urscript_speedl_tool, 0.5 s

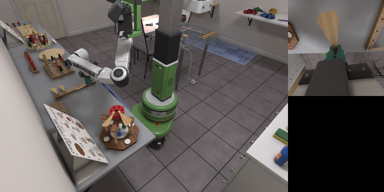R -397 754 1004, 2 100 2, -75 0 66, 12. Base. Camera 1718, 0 66 75, 100 -1 0

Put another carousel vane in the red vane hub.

speedl(in_tool([0.047, -0.246, -0.092, -0.04, 0.01, -1.57]), a=5)
rq_move(254)
set_base([0.000, 0.000, 0.000])
